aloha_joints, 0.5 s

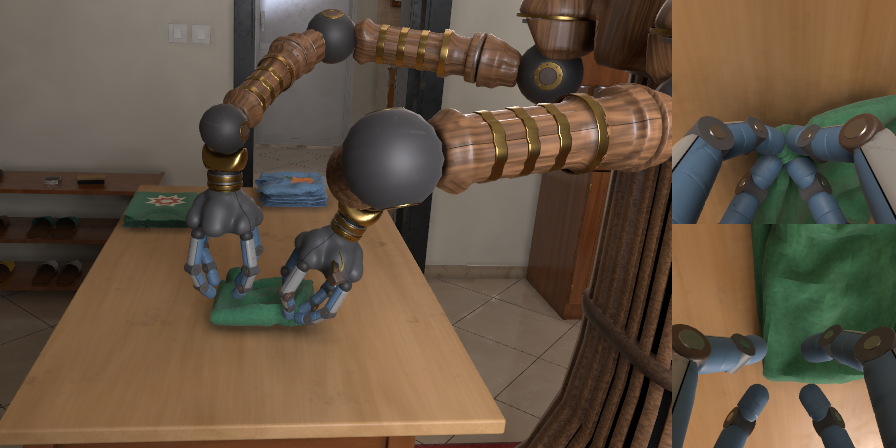R joints 26 97 -109 92 97 -71 -67, 710 -65 75, 0 0 -100, -66 75 0, 47, tips 0 -33 179, 33 0 179, 0 33 179, -33 0 179. L joints 22 88 -113 123 47 -74 -26, 583 -44 29, 43 -11 -90, 68 68 25, 11, tips 0 16 176, 13 1 174, 1 -14 175, -13 0 174. Torso joints 248. Base. Camera 655 1064 584, -12 -94 -33, -99 10 5
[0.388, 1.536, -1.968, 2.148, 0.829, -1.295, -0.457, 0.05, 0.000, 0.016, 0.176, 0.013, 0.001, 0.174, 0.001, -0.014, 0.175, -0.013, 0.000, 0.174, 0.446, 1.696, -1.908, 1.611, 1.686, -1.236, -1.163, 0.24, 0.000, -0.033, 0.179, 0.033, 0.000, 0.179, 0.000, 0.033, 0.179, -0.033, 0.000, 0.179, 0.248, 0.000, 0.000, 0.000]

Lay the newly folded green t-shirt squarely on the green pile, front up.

[0.354, 1.547, -1.969, 2.135, 0.851, -1.335, -0.456, 0.00, 0.000, 0.000, 0.166, -0.008, 0.000, 0.159, 0.000, 0.009, 0.159, 0.010, 0.000, 0.159, 0.408, 1.668, -1.937, 1.582, 1.664, -1.206, -1.148, 0.24, 0.000, -0.033, 0.179, 0.033, 0.000, 0.179, 0.000, 0.033, 0.179, -0.033, 0.000, 0.179, 0.247, 0.000, 0.000, 0.000]
